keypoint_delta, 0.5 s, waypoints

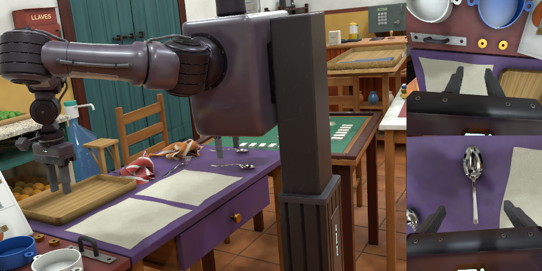R 40 473 1661, 0 100 1, -53 1 -85, 110. L -414 389 1172, 0 100 0, -82 0 58, 40. Base. Camera 1341, -3 24 97, 99 11 0

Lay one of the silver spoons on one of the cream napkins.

R502502499503500498499499500 L500500500
